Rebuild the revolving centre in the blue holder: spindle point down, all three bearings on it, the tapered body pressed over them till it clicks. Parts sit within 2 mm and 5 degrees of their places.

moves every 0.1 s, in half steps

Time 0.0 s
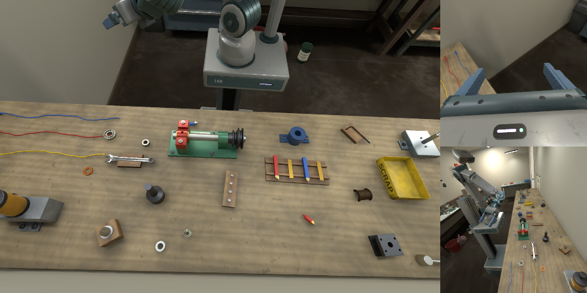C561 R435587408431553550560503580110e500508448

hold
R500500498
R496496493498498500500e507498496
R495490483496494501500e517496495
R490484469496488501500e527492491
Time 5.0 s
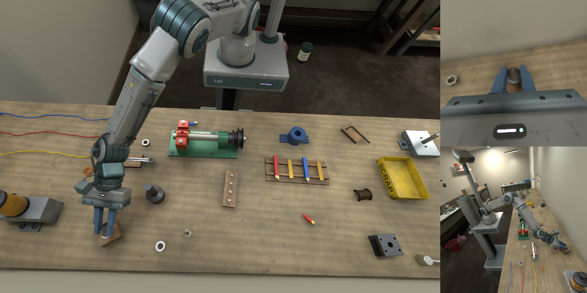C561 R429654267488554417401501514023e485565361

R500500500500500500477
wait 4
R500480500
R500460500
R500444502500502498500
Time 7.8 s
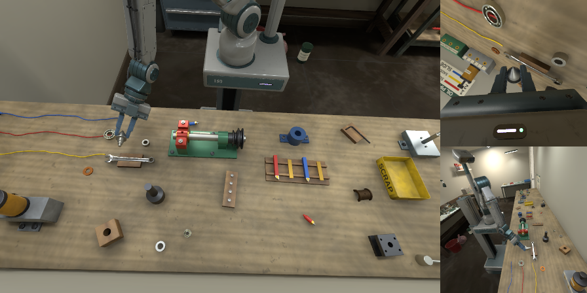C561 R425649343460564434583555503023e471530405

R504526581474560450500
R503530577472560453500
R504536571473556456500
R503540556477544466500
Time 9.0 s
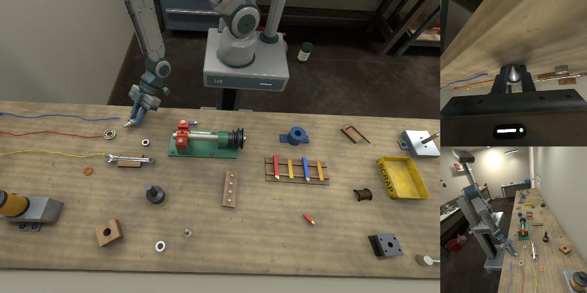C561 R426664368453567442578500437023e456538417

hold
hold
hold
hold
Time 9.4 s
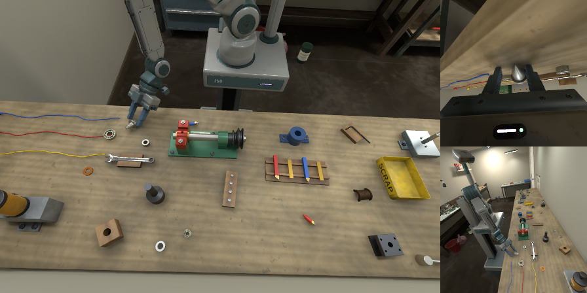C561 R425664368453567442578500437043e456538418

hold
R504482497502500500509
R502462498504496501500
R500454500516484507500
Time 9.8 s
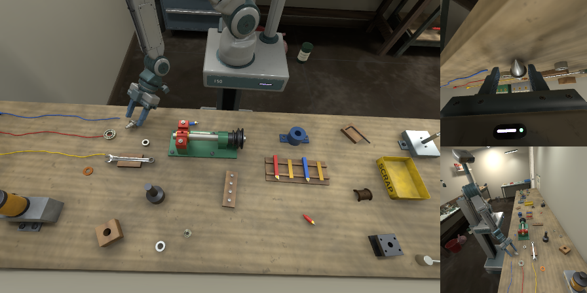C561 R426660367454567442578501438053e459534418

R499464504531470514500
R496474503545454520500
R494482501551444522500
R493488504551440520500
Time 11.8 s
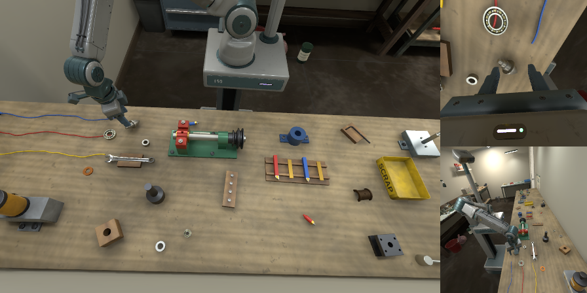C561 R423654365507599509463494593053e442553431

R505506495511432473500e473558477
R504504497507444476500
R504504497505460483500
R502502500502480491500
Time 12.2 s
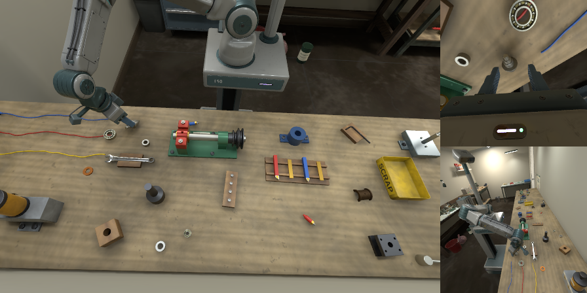C561 R424656364518596522424500565053e438563427

hold
R500500500500498500500
hold
hold
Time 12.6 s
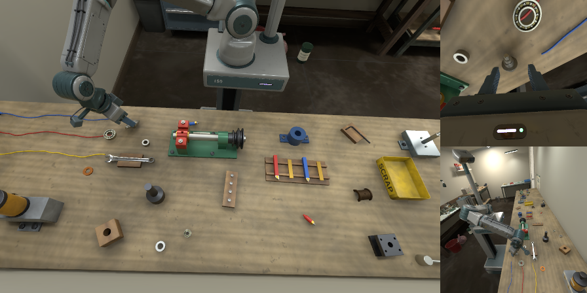C561 R424656364519595523421500562053e438563427

R503508493502494500500
R503520485502488500500
R502530481502488500500
R499532486500490500500
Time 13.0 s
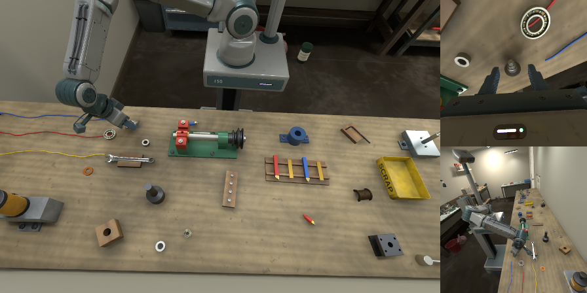C561 R424659362518595525418500557053e437566423

R500522492
hold
hold
hold
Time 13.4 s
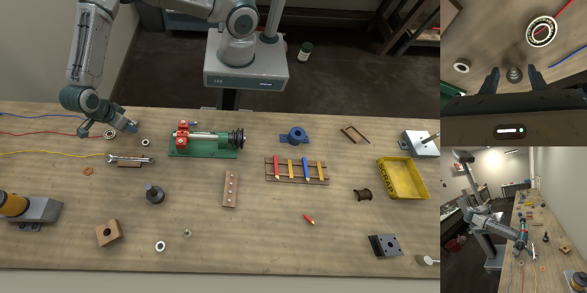C561 R424662361517595526416500555053e437568422

R500500500500500500460
R500500500500500500460
R500500500500500500462
hold
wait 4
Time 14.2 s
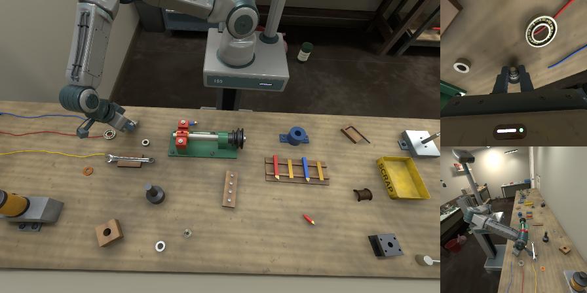C561 R424662361517595526416500555019e437568422

R502474498
R505446495
R520422486496498503500
R536412477495498503500e522446508
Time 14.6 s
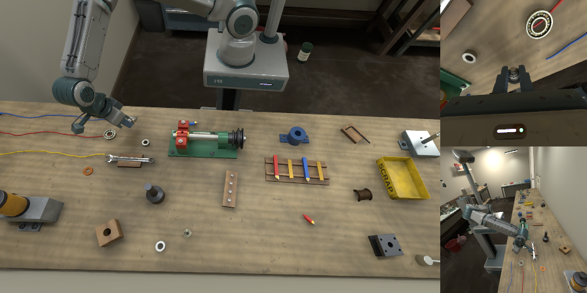C561 R426653359516596525416500554019e439562422

R554416465493498505500e525446503
R567428456491498506500
R578442452489496506500
R586452450487494507500
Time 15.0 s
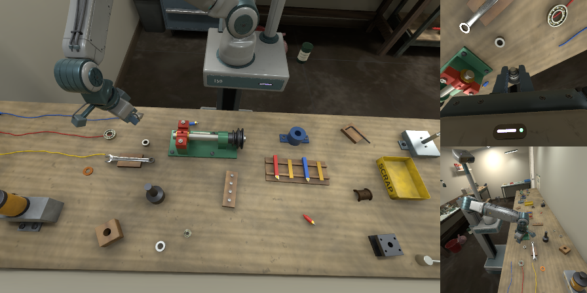C561 R439637351511598518415500553019e445551422

R593462453485494509500
R597468454485496509500
R598474458485496507500e530466488
R600478460483494507500e530468486
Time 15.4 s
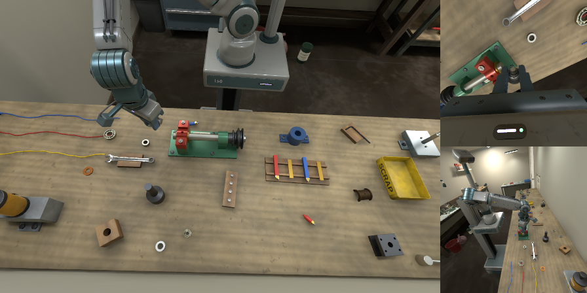C561 R459630341504600508413500550019e452541419

R601482466483494507500e535466483
R606484469483494507500e541464480
R607488475483494507500e545464479
R608490479483496507500e549462478
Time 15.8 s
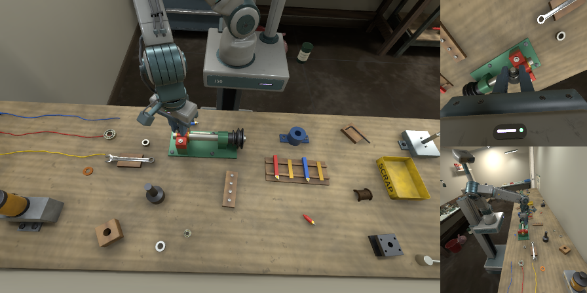C561 R481627334498600496411500546019e461534415

R607494485483496507500e553462477
R608496489483494507500e557464477
R609496493481494508500e561462478
R609498497481494508500
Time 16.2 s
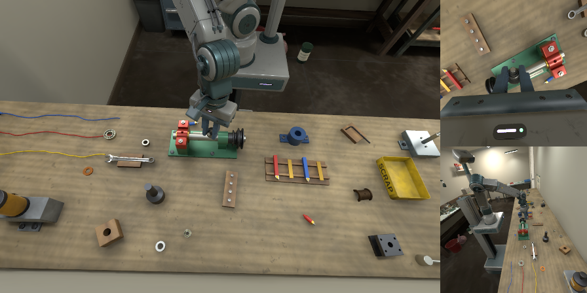C561 R501627332493599485410500543019e473526410

R608500501481494508500
R609502505481494508500
R608502511479494508500
R607504517479492508500e584472483
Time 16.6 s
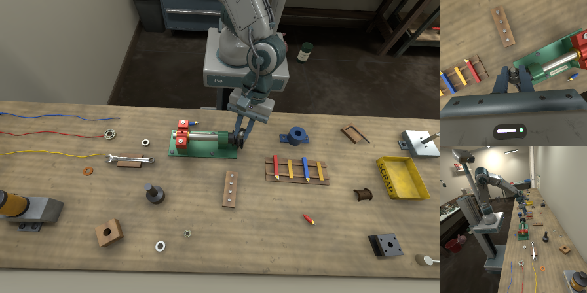C561 R527627333487594469408500539019e491518405

R605504524479492508500e580480484
R604506528479494506500e580486480
R602506533477494507500e577492475
R603506537477494507500e571502468
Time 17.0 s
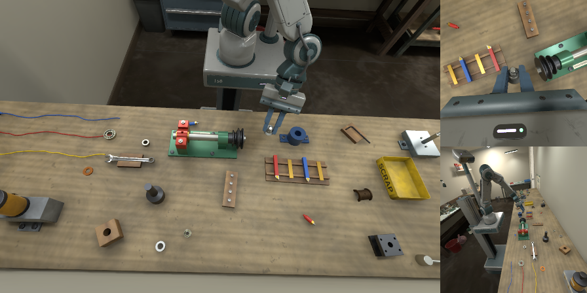C561 R549629339484587454406500534019e507514400

R598508542477494507500e571512457
R595510548475492507500e576520450
R592514553473492507500
R589516558473492507500
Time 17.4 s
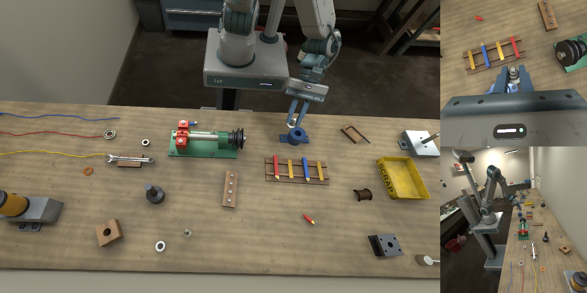C561 R569631349482577438404500529019e523518390

R581522559475492507500
R570526555474492505500
R549530543480494504500
R530528529488496502500
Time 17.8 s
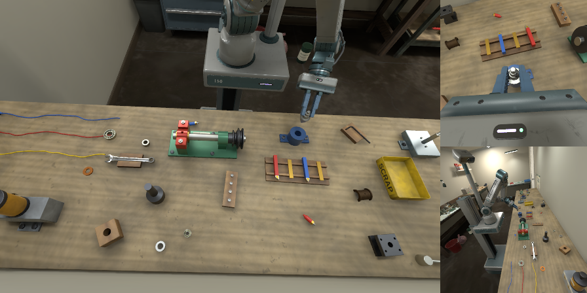C561 R583637360482564425403501523019e546529380

R511518514494498501500
hold
hold
hold
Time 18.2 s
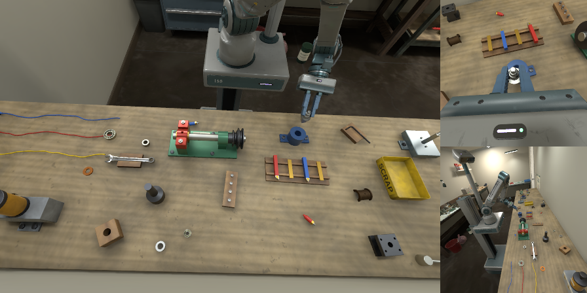C561 R585639361483562423403501522019e551532378

hold
R493502483
R485506466
R482514461e478512480
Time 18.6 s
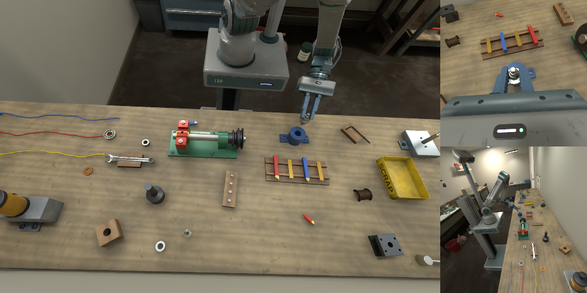C561 R584639359483562423403501523019e549532377

R485522466500500498500
R491530477
R495534487
R499532496
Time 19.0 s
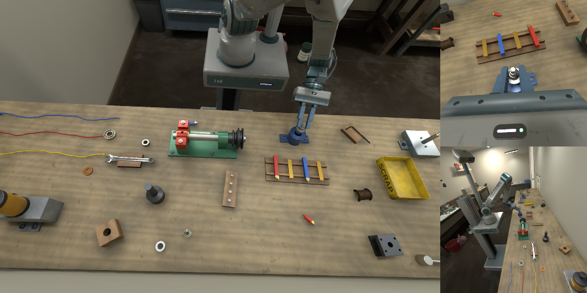C561 R581646353483562423403502523019e548537372

R500528500
R498526502
R498524502
R498514502502500500500
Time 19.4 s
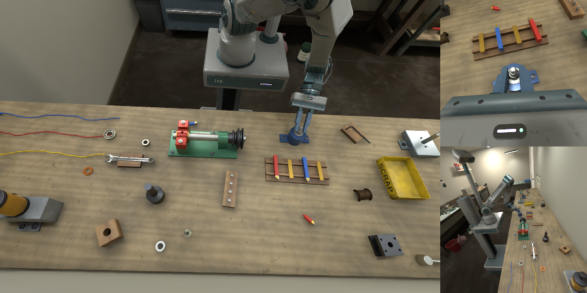C561 R581651352483562423403502523019e551542368

hold
hold
R498508502502500500515
hold
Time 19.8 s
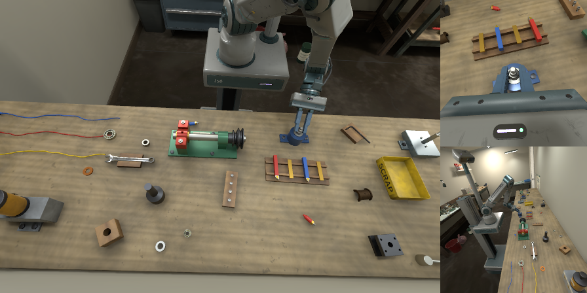C561 R581651352483561423403502522019e551542368

hold
hold
hold
hold
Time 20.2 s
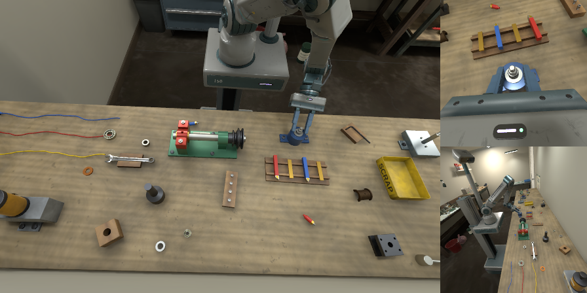C561 R581652353483562423403502522034e551543368

R500480500502500502532
R497460496e472462522
R485450485500504500500
R469456467500508500500
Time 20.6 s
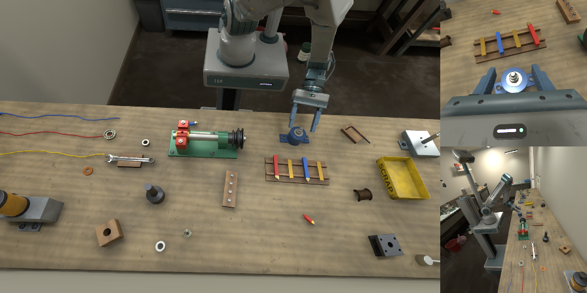C561 R580646351483562424403501523066e546537372

R447464447500514500500
R428472435500516500500
R415480431500518500500
R411484434498518500500e437482511
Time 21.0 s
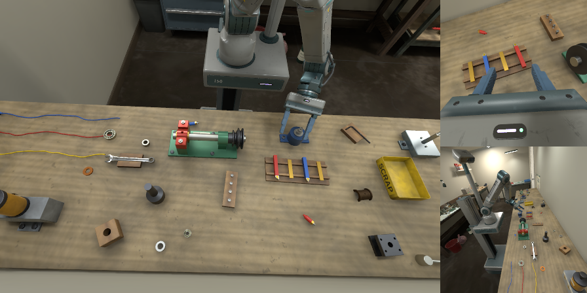C561 R566640339474562426406501534066e533529376

R407486441498518502500e439486510
R402488446500518502500e444488513
R400490450500518500500e448488516
R400492457500518500500e452490516
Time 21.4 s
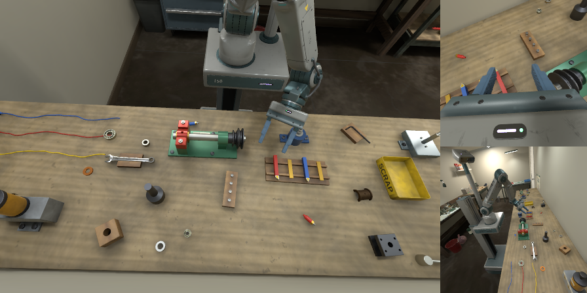C561 R549637328465562430410501544066e521526379

R396494461498518500500e454492517
R394494468498518502500e454492517
R391494475500518502500e457494519
R392494479500516500500e457492519
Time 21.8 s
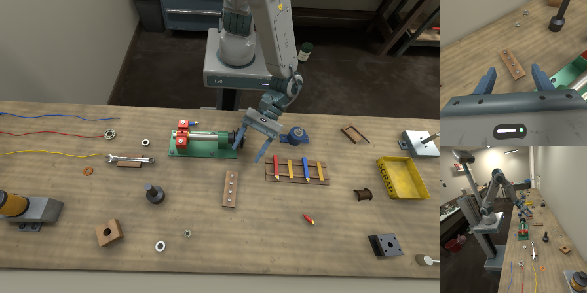C561 R524636320455561435418500557066e512525383

R391494483500516500500e459494518
R390496489500516502500
R389496496500516502500
R388496502498516500500
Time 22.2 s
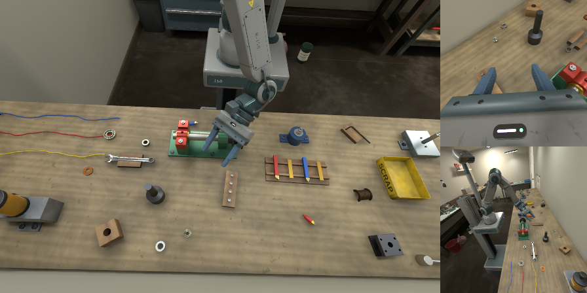C561 R501635317447561441425500566066e503523387

R389496508498516500500
R391498514500516502500
R391500518500516502500e461502520
R391502524500516500500e457504521
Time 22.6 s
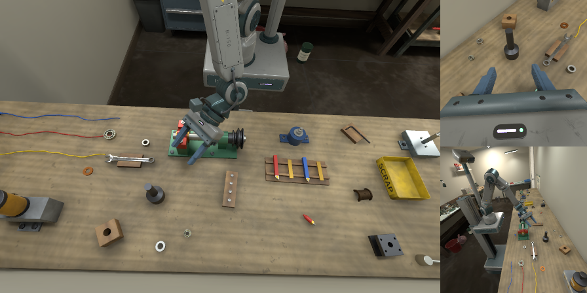C561 R480635319441561446432500574066e496523392

R392504530500516500500e462502522
R394504533500516500500e465502521
R398504539500516502500e465504521
R396506543500516502500
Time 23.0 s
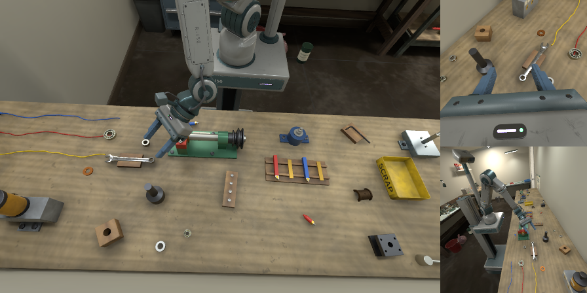C561 R458635325435561454441500581066e488523396

R400510549500516500500
R402512552500514500500
R407514555500514502500
R410518561500514502500
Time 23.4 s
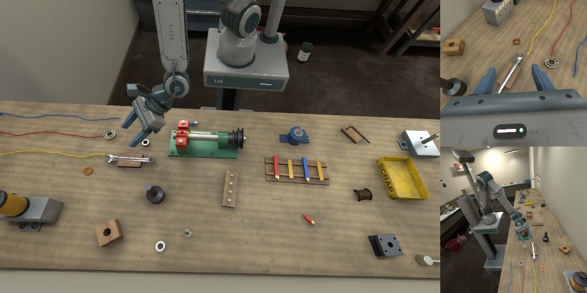C561 R434638337430560462452499588066e481525401

R413526564500514500500
R417532565500514500500
R427544561500514502500
R441554552500510502500e441542510
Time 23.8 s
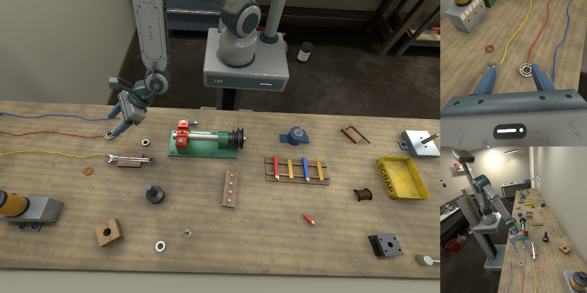C561 R417645351426560469461499592066e471530404

R462554536500506500500
R480544520
R495526507500502500500
hold
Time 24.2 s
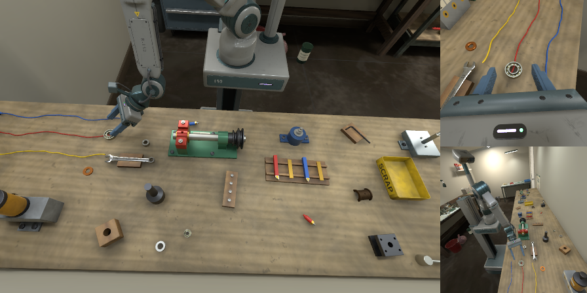C561 R411654356425560472464499593066e463537404

hold
hold
R493512495
R484526491498500500500
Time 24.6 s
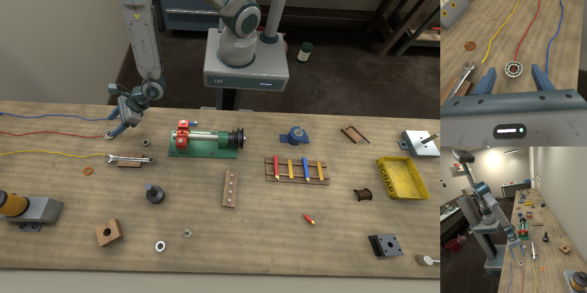C561 R410656355425560472464499593066e462538404

R478532490
R478530492
R480528492
R484526493
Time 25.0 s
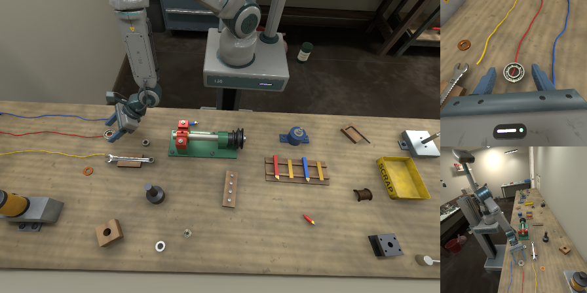C561 R406662353425560472464500593066e457544402

R489516496
hold
hold
hold
R500500500498500500460
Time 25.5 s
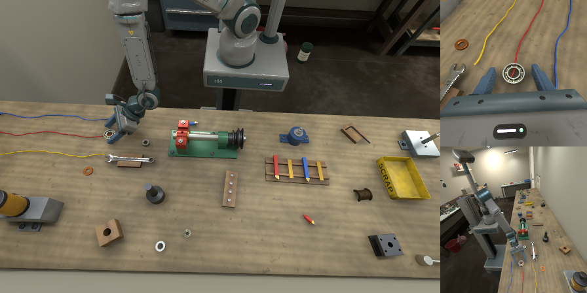C561 R405664353425560472464500593066e456547401

R502500500498500500460
R502500500500500500460
R500500498500500500490
R500500500500500500490
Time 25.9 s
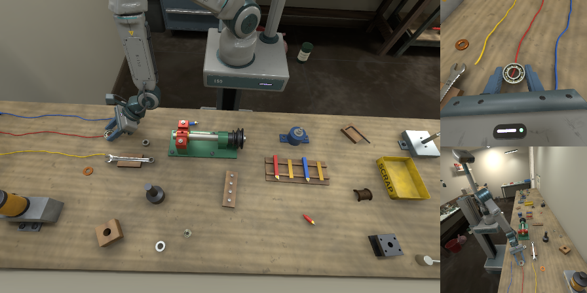C561 R405664353425559471464500593041e456547401

R500500500500500500490
hold
hold
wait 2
R502474500
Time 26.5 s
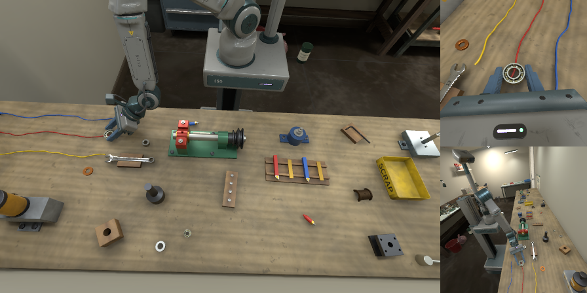C561 R405664353425559471464500593041e456547401

R509448496
R530426486500498500500
R551422478
R569428468500498500500
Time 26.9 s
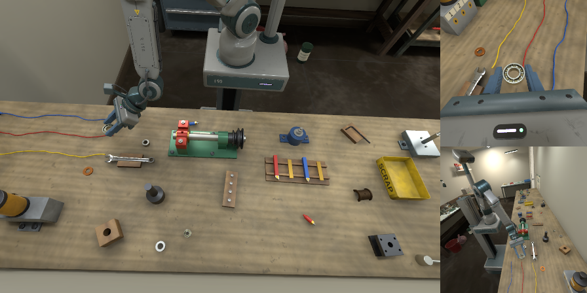C561 R413648350425559470463500593041e466535403

R585442465500496500500e562452496
R595456463500494500500e556462493
R597464466500494500500e555468489
R602470468500494500500e554472485
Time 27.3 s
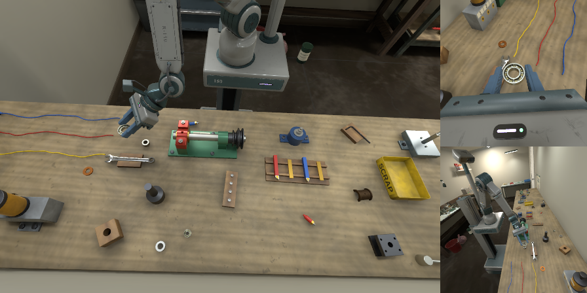C561 R430640343426559468460500592041e478526401

R604476469500494500500e552478486
R604480471500492500500e548482486
R605482475500492500500
R606486481500490500500
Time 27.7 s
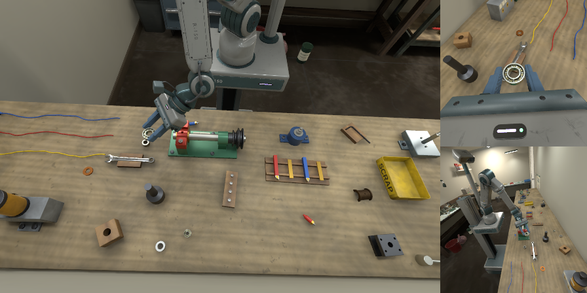C561 R455635337428559463454500589041e489522398

R609488482500490500500
R609490484500488500500
R609490486500488500500
R608492491500488500500e536494489
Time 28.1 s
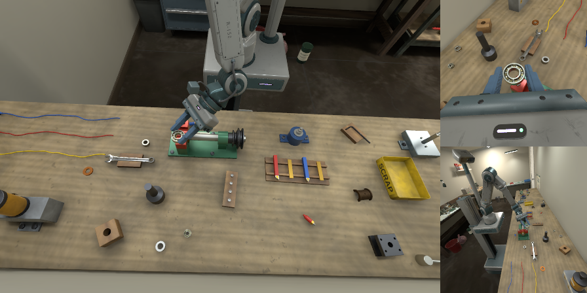C561 R478633334432559457447500585041e499520395

R609494495500488500500e536498487
R610496499502486500500e538498484
R610496501500486498500
R611496502500484498500
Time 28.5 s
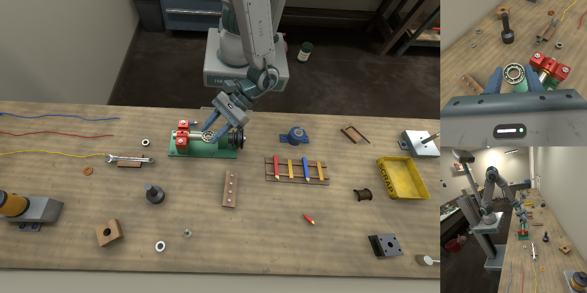C561 R498632334436559452440500580041e507519392

R609498507500484500500
R610498509500482500500
R611498513500482500500e539506482
R609498515500480500500e539508482
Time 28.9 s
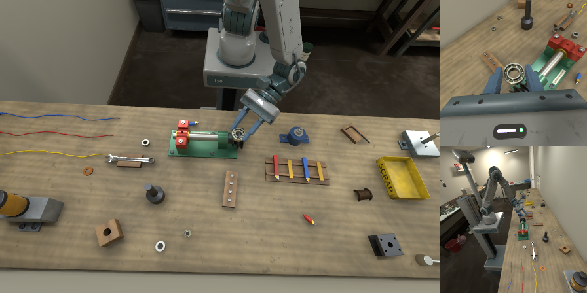C561 R524631336443559443429500570041e516520388

R610500519500480500500e543510481
R608502521500480500500e547512480
R609502523500478500500e547512482
R607504528502478500500e549514482
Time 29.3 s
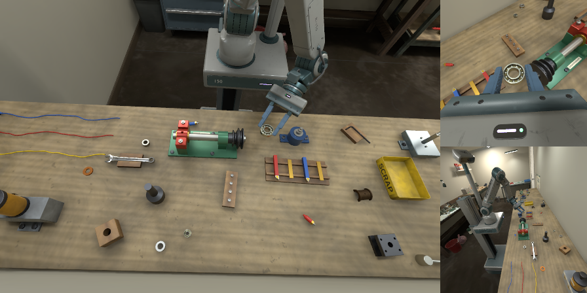C561 R544632340451559436420500560041e526522384

R606506532502476500500e551516482
R605510534500474500500
R603514537500474498500
R597522538500474498500
